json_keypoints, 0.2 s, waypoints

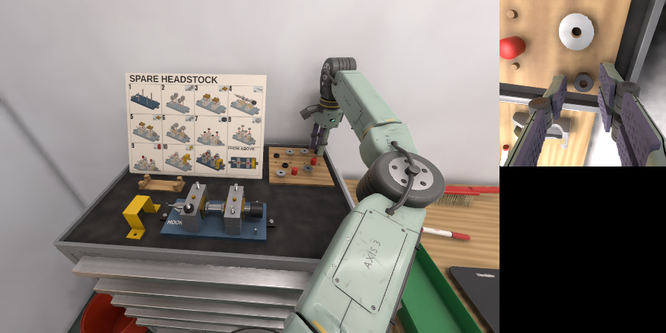R 837 -198 992, 0 0 -100, 99 14 0, 33. Base. Camera 243 6 1348, 79 5 -61, 7 -100 0
{"arm": {"points": [836.6, -198.3, 1112.0, 810.4, -202.0, 992.0, 863.0, -194.4, 992.1]}, "base": [0.0, 0.0, 0.000]}

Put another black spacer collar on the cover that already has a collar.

{"arm": {"points": [836.6, -198.3, 1108.7, 810.6, -201.9, 988.7, 863.2, -194.4, 988.8]}, "base": [-0.1, 0.1, 0.000]}
